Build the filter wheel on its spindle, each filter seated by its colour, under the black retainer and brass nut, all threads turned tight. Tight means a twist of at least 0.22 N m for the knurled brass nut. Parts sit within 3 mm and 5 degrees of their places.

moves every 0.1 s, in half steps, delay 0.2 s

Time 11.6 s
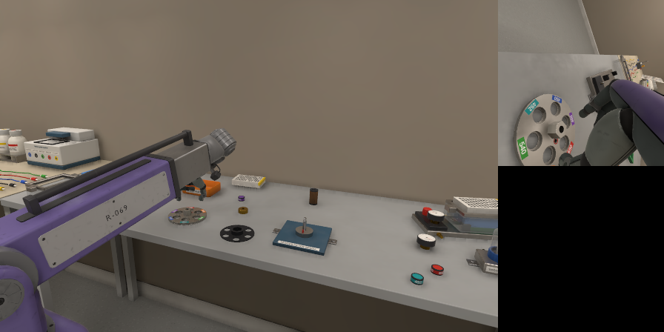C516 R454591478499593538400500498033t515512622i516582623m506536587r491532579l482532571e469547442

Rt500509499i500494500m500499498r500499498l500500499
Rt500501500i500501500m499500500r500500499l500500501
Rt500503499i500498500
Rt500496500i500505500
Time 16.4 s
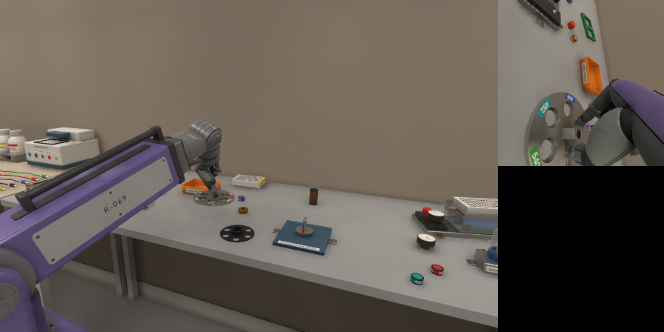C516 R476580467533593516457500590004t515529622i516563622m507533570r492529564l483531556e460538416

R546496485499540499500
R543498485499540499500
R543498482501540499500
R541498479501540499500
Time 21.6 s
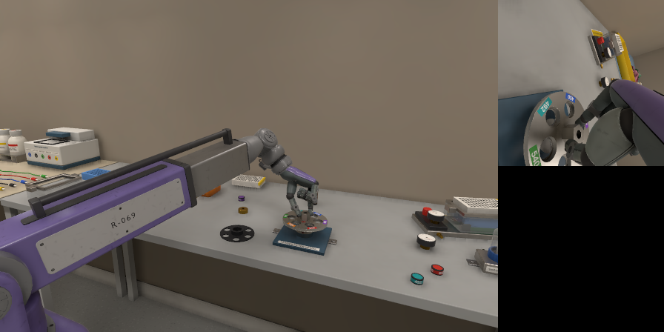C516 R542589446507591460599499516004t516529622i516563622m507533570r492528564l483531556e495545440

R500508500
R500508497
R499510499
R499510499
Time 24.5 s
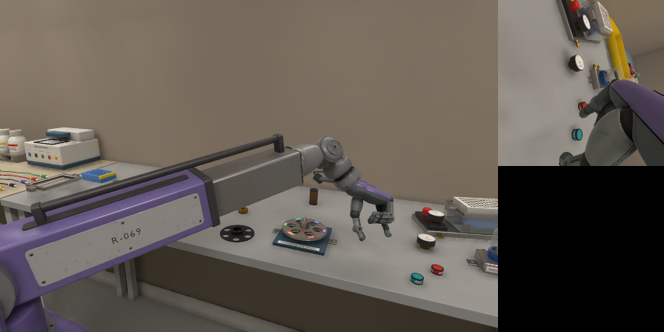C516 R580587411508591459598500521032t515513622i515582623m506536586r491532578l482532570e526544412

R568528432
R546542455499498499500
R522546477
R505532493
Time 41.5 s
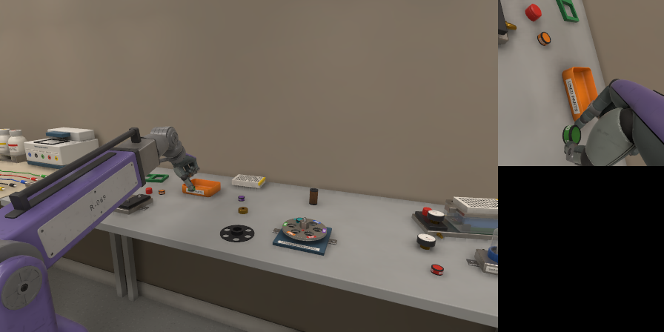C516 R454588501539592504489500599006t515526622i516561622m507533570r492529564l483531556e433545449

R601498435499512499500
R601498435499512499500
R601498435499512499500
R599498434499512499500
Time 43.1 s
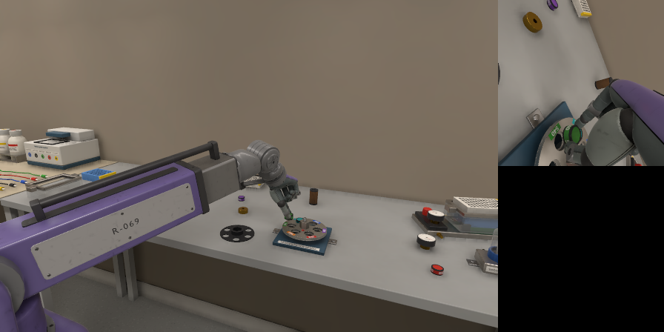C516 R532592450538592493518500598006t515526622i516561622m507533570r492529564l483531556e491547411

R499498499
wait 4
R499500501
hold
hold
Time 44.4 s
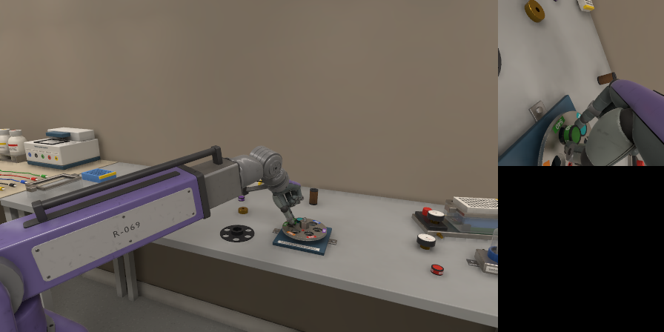C516 R533594450539592492519500598006t515526622i516561622m507533570r492529564l483531556e492550410

R500510500
R500506500
R499502499
hold
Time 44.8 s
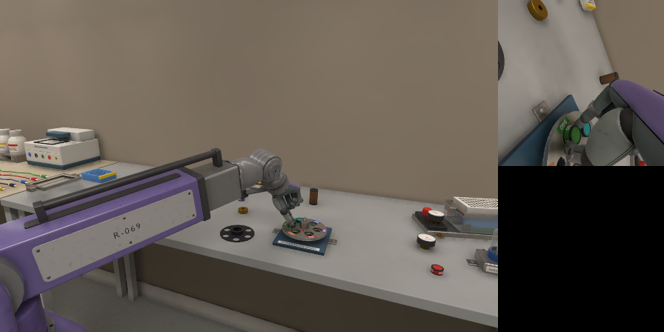C516 R533596450539592492519500598006t515526622i516561622m507533570r492529564l483531556e492551410

Rt503511497
hold
Rt502507498i501494499
R501500499500498500500t500502500i500499500r500500499
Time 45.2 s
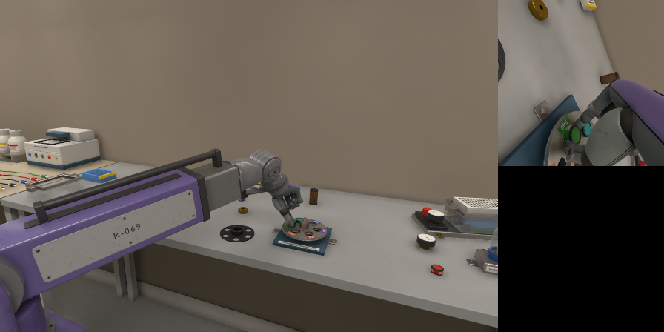C516 R533596450539592492519500598006t515526622i516561622m507533570r492529564l483531556e492552410

Rt500499500i500501500r500500501
R499500499500498500500r499500500
Rt500499500i500501500r500500499
Rt500499500i500501500r500500499
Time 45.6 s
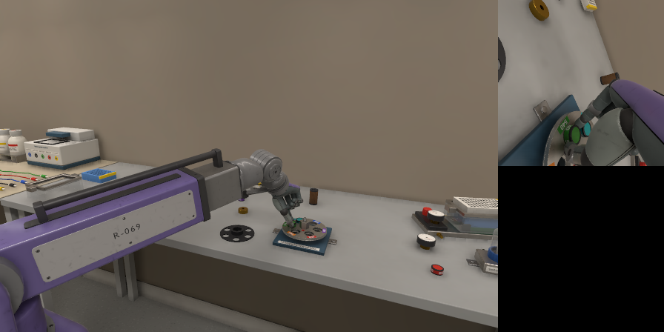C516 R533596450539592492518501598008t515525622i516563622m507533570r493529565l483531557e492552410

Rt500496500i499504501
Rt501492500i499511501m500500505r500500503l500500505
R494494503t501487500i499513501m500501505r499501506l499500505
R478480515500498500500t502484499i500513500m499502511l499501510
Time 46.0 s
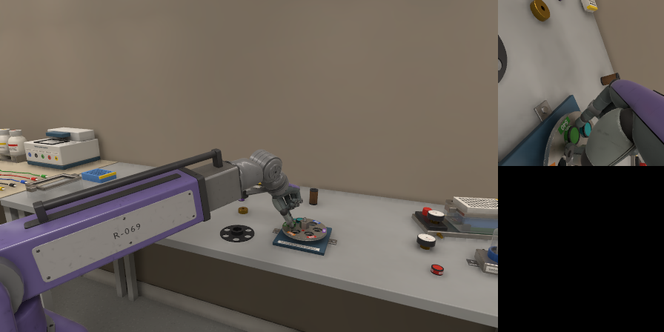C516 R533596450539592492518501598011t514524622i516565623m507533570r493529565l483531557e492552410

R455470530500496500500t501488500i500510500m500501506l499500505
R428476549500492500500t500496500m500500507r500501503
R411488562500488500500t499502501m500502507r500501503l500501502
R402496567500486500500t499504500
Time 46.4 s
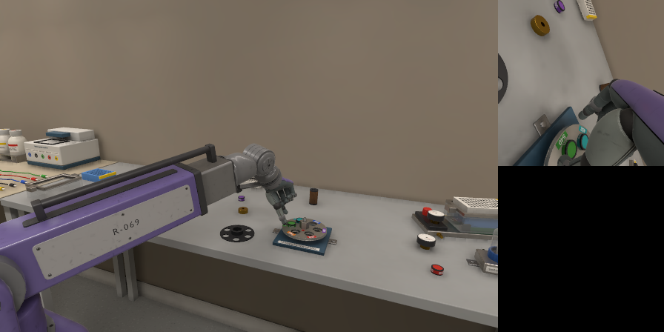C516 R527593454539592493516501599035t516508622i515580623m507534580r492530572l482531564e489549413

R403498566501484501500t500504500m499501503r500501503l500501502
R402498567501484501500m500501502r499501503l500501502
R403498566501482501500m500501501r500501503l500501505
R403498566501482501500m500501501
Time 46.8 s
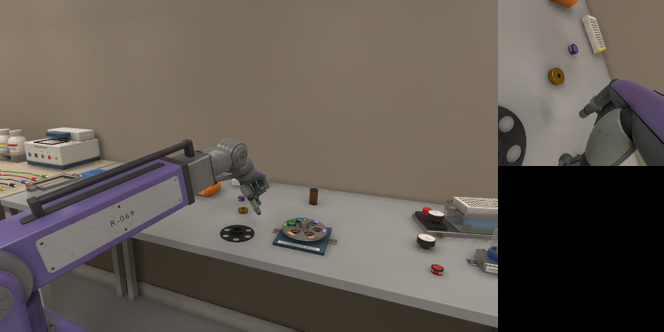C516 R507592468540592497506501600032t515512622i515582623m506535586r492531575l482532566e474548422

R403500566501482501500r500500501
R405500568501482501500
R405498568501480501500
R403498566501480501500
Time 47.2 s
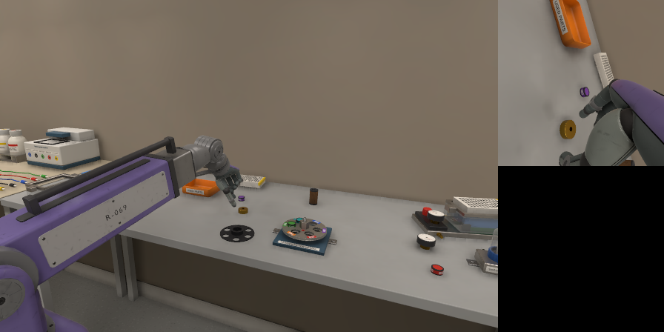C516 R487592482540592502494501600032t515513622i515582623m506536587r492532578l482533570e461548431

R403498566501480501500
R403500566501482501500
R406500566501482501500
R403498566501482501500
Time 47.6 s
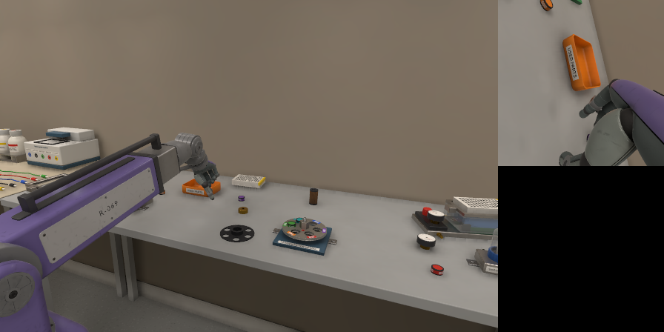C516 R467592496539592507481501598032t515513622i515582623m506536587r491532578l482533570e448548442

R403498566501482501500
R403498566501482501500
R406498566501482501500
R406498566501482501500
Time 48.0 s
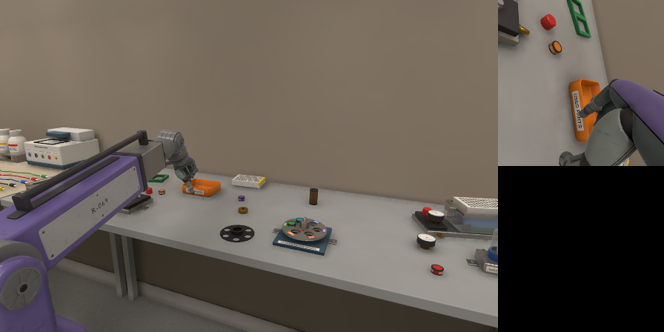C516 R447592510538592512469501595032t515513622i515582623m506536587r491532578l482533570e435548453

R406500566501484501500
R409504564501486501500
R418510558501488501500
R438520542501490501500
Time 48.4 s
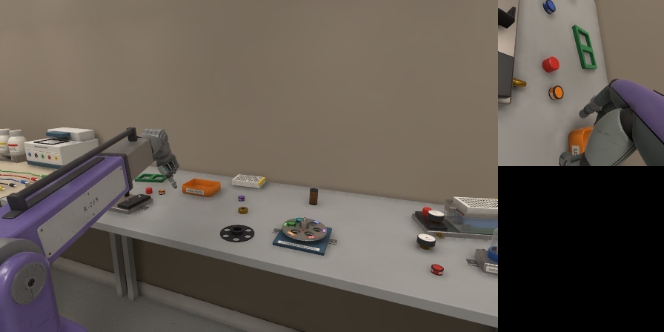C516 R428592524536592516458501591032t515513622i515582623m506536587r491532578l482533570e423548466

R463526525
R485518508501496501500
hold
hold
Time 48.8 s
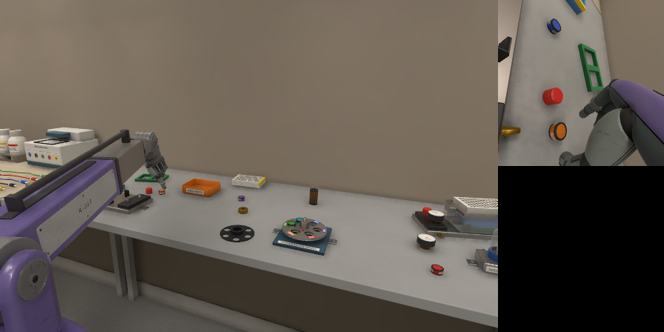C516 R416597533535592518453500588032t515513622i515582623m506536587r491532578l482533570e414551475

hold
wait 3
R503496497
hold
hold
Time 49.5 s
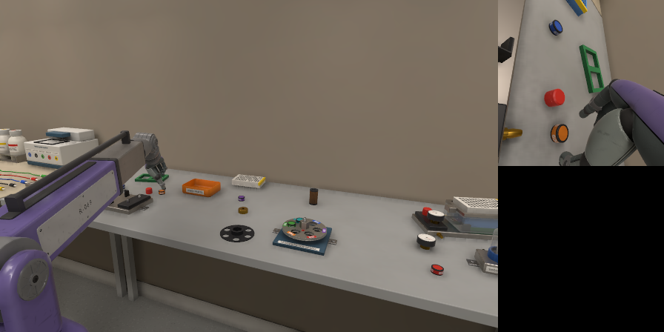C516 R416597533535592519452500588032t515513622i515582623m506536587r491532578l482533570e413552475

hold
R497510497t500502500
R496522498t500505500i500497500
R497528497t500509500i500493500
R500524497t500510500i500491500
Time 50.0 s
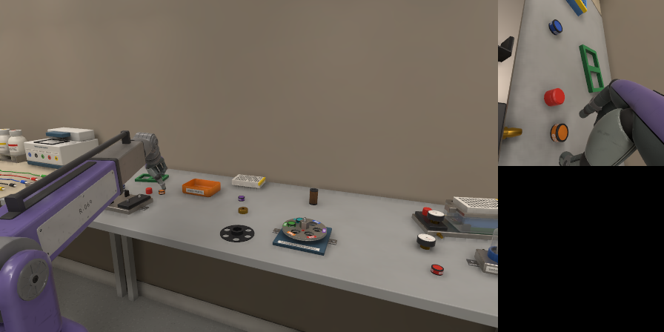C516 R416598533535592519452500588031t515513622i515582623m506536587r491532578l482533570e414552475

R500514497i500491500
Ri500492500
R501498499t499503500i500491500
Rt500505500i501490499
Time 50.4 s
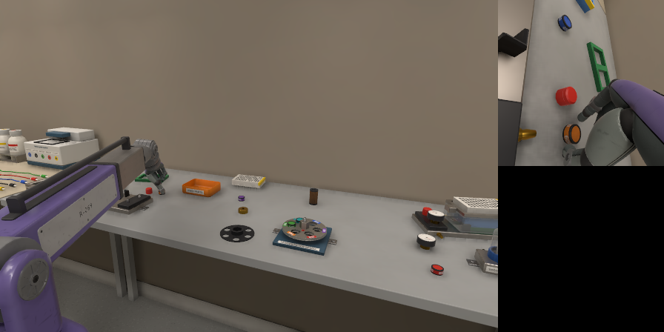C516 R416603533535592519452500588017t515523622i515574623m506536587r491532578l482533570e413557475

Rt500508500i501494499
Rt500510500i500495499
Rt500502499l501500500
Rt501505497i501491498m500499497r500499497l501499498
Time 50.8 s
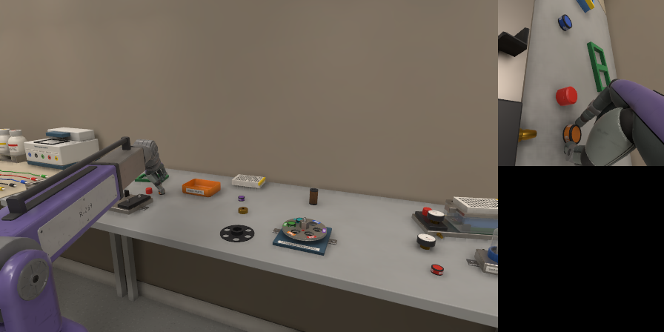C516 R416603533535592519452500588009t515527622i516564623m506536587r491532578l482533570e413557475

Rt501509496i502486497m500498496r500499496l502499496
R500492497t501511496m500498496r500499496
R500466497m500498496r500499496l502499496
R504436496m500498496r500499496l501499496
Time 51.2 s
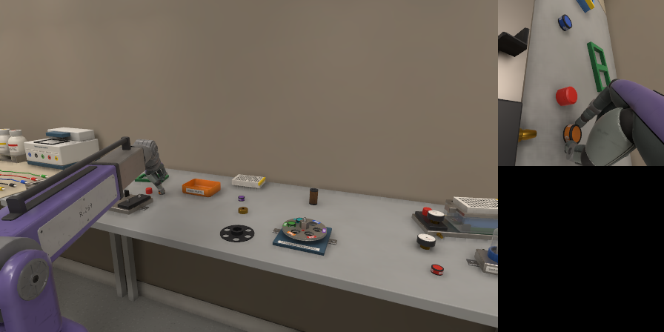C516 R416603533535592519452500588007t515527622i516563622m506536585r491531576l482532569e413557475

R516412488500498500500m500499496r500499496
R531406475500496500500m500499496r500499496l501499496
R556426455500494500500m500499496r500499496l501500496
R578456437m500499496r500499496
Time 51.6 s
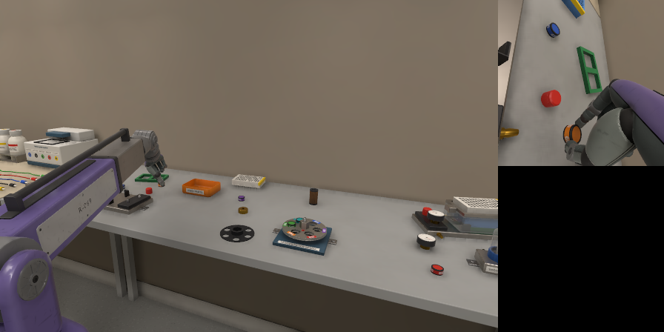C516 R417592532535592519452500588006t515527622i516563622m506533580r492530572l483531563e414548475

R591484428500496500500m501499496r500499496l501500497
R590500426500494500500m501499496r500499496l500500498
R591506428500494500500
R593506427499494499500m500500497r500500496l500501499
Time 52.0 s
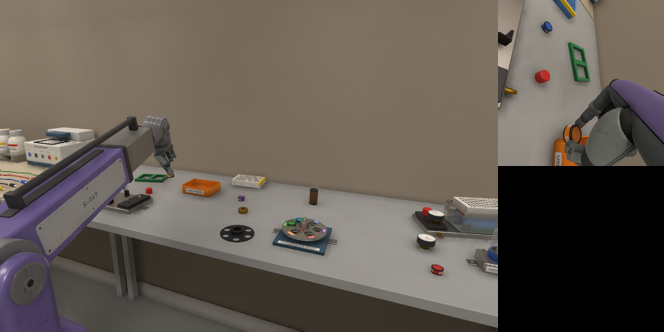C516 R431582521534592520449500586005t515527622i516562622m507532575r492529568l484530559e427540464

R593506427499494499500
R593506427499494501500
R593506427499494501500m500500498r500501498
R594506425499494499500
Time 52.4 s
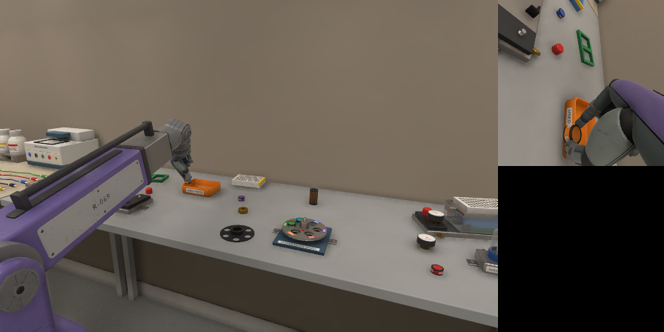C516 R449584506533592522445500583005t515527622i516562622m507532572r492528565l483531557e443541451

R590508426499494499500
R591508428500494500500
R591506428500494500500
R593506427499494499500
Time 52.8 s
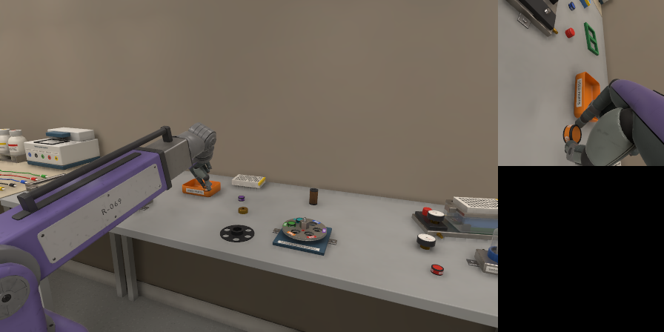C516 R468585491532592524441500581005t515527622i516562622m507532570r492529564l483531556e459543438

R593506427499494499500
R593506427497494500500
R593506427497494500500
R591506428499494499500
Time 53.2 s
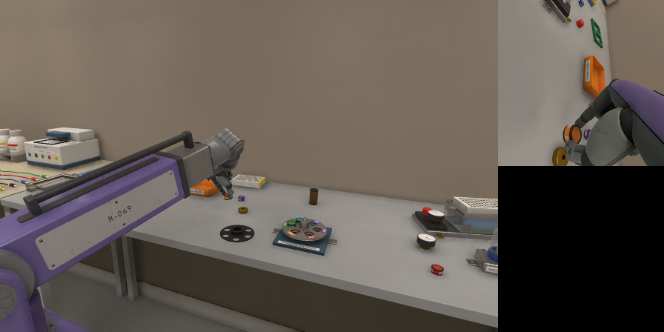C516 R487587477531592525437500578005t515527622i516562622m507532570r492529564l483531556e475544426

R591508428500496500500
R590508429500496500500
R591506428499496499500
R591506428499494499500
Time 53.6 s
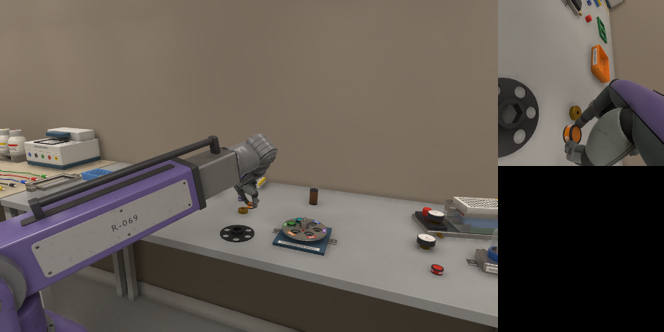C516 R505588462529592527434500575005t515527622i516562622m507532570r492529564l483531557e492545414

R590508429
R584512435497496500500
R566516448
R546520464500498500500
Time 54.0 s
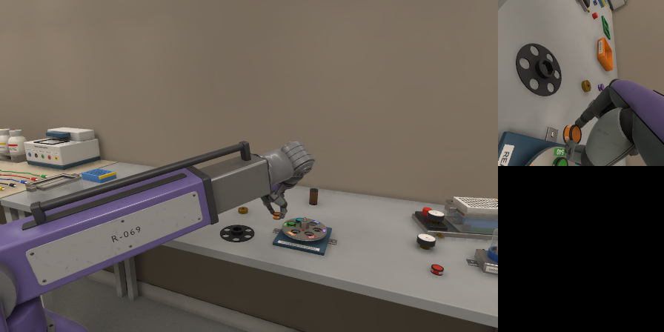C516 R524590447529592528431500572005t515527622i516562622m507532570r492529564l483531557e510547403

R522514480
hold
R499500499
hold
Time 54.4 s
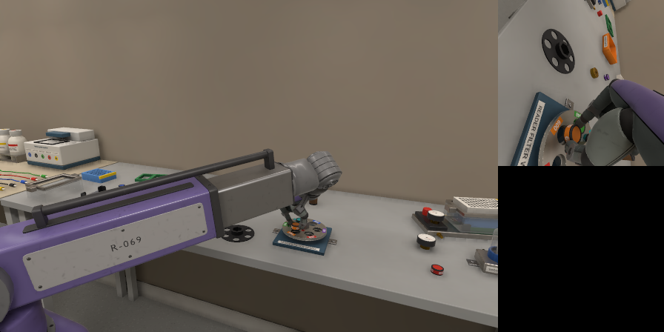C516 R534594439528592528430499571005t515527622i516562622m507532570r492529564l483531557e520549397

hold
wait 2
R497500500
R496500501
hold
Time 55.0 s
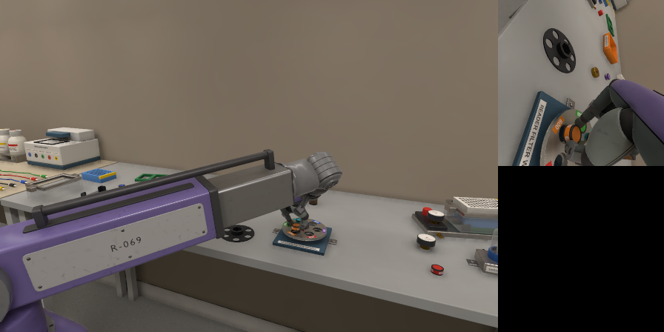C516 R534594439528592528430500571005t515527622i516562622m507532570r492529564l483531557e520549397

R500498500
hold
hold
R499500499
R499502499
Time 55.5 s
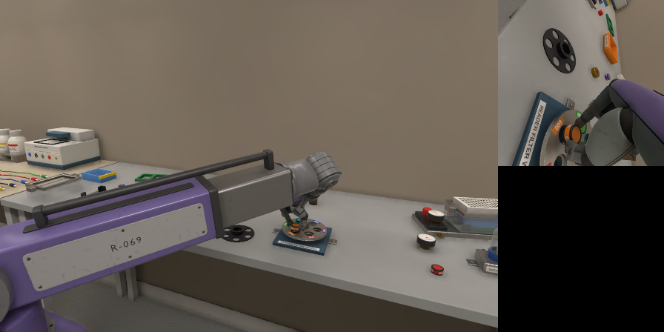C516 R534594440528592528430500571005t515527622i516562622m507532570r492529564l483531557e519550397

R499506499
R499510499
R499510499
R499506499
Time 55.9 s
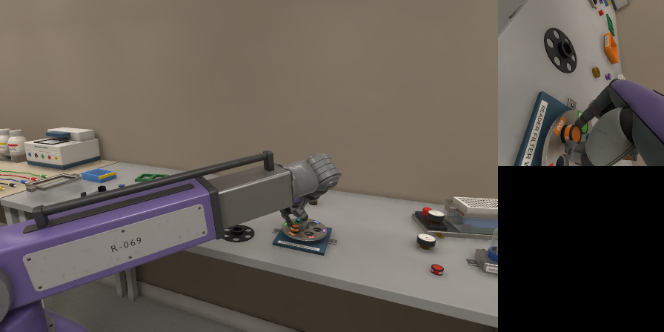C516 R534595439528592528430500571005t515527622i516562622m507532570r492529564l483531557e519550397

Rt502511497
hold
hold
hold
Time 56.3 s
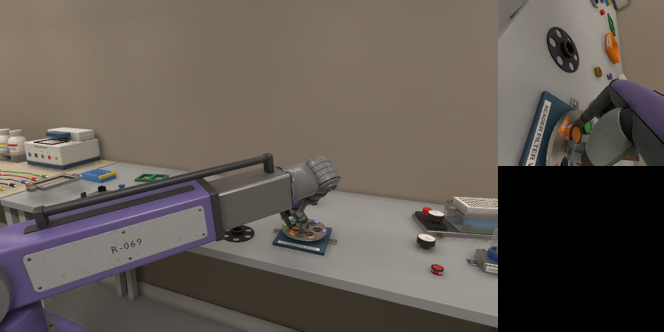C516 R534596439528592528430500571005t514528622i516563622m507532570r492529564l483531557e519552397

R501500499500498500500t502506499i501494499
Rt500501500i500499500r500500499
Rt500499500i500501500r500500499l499500500
Rr499500500l499500500
Rt500498500r499500500l501500500
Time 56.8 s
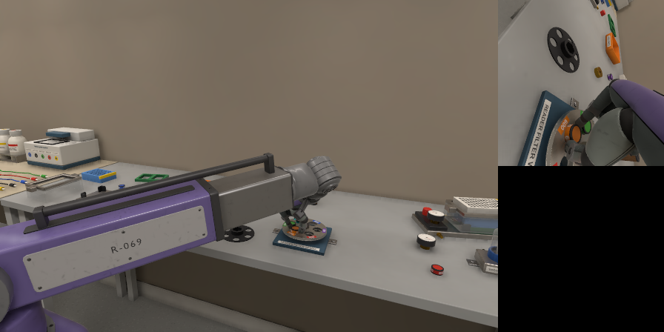C516 R534596439528592528429500571006t515528622i516563622m507532570r492529564l483531557e520551397

Ri500501500r500500501l501500500
Rt500494500i500504500r501500500
R497494500t501489500i500511500m500501507r500501504l500501504
R490470504503502497500t501484500i500515500r499501506l500500506
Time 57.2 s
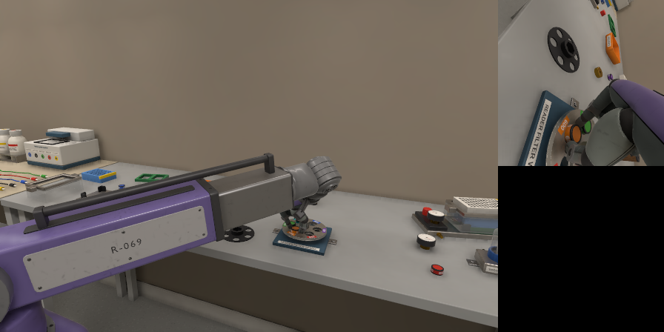C516 R534596439528592528429500571007t514527621i516565623m507532570r492529565l483531556e520552397

R477446513505506493500t501487500i500514500m499503512l500500510
R448446531506506492500t500494500r500500506l500500506
R420460551506504492500m499503508r500500506l500501508
R405480562503496497500t500502501m500501503
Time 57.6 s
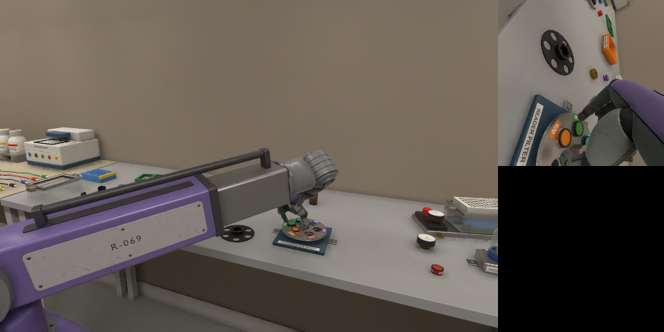C516 R532591440530591529431500572029t515513622i515579623m507533577r492530570l482531562e516547397

R402492565498490504500m500501503r500501503
R402498565497486508500t500501500m500501502r500501502
R402498565495486507500m500501502l500501502
R402498565497488506500
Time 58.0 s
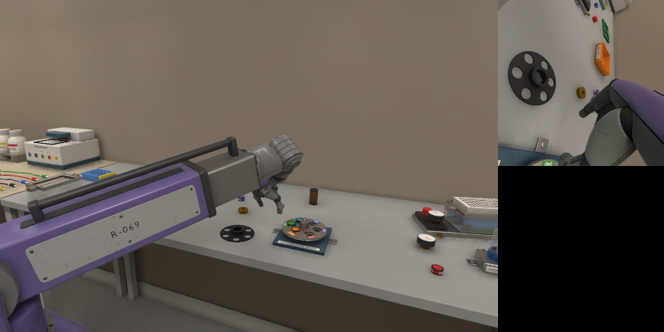C516 R514586452532590530430501571032t515512622i516583623m506536584r492530577l482532569e500544406

R399498565498490504500m500500501
R401498563500492503500
R399498565500492503500
R402500565501494501500
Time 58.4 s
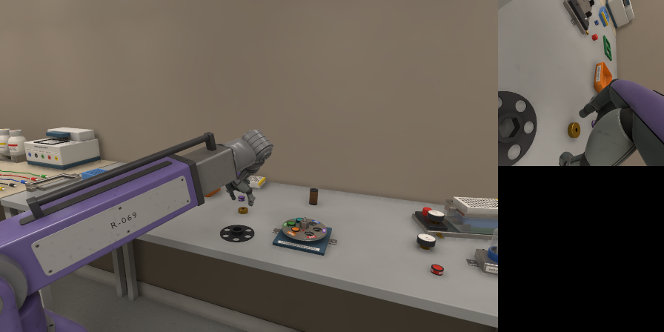C516 R494586466526592530424500565032t515513622i516583623m506536586r492531578l482532570e486543418

R402500565501494501500
R399498565501492501500
R402498562500492500500
R402498565500492500500
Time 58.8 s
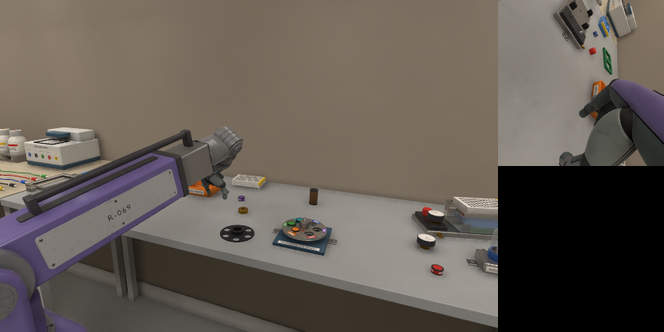C516 R474586479524592531421500562032t515513622i516583623m506536587r492531578l482532570e471543430

R402498565501492501500
R402498565501492501500
R401498563501492501500
R404498563501494501500
